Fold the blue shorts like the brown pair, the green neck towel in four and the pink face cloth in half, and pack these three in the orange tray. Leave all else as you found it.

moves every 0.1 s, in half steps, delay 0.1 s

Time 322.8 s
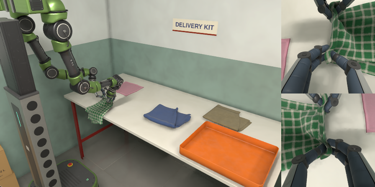C526 R433712657486582555562464569000t500489645i512505645m488504646e397641573 L413712675558581490438536431000t500506645i512495647m488495648e321640644

R507508507 L507508509498500502500
R502502502498500502500
hold
hold
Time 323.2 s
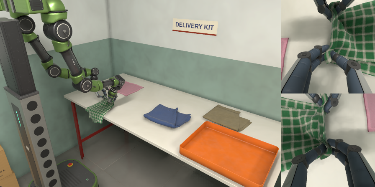C526 R435713659485583554563466570000t500489645i512505645m488504646e400640577 L415714677557581489437534430000t500506645i512495647m488495648e326638648

L498498500
hold
hold
hold
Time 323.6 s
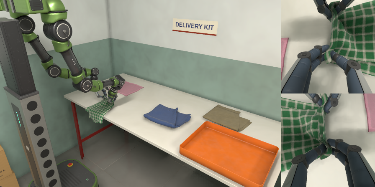C526 R435713659485583554563466570000t500489645i512505645m488504646e400640577 L415714677557581489437534430000t500506645i512495647m488495648e326638648

hold
hold
hold
hold
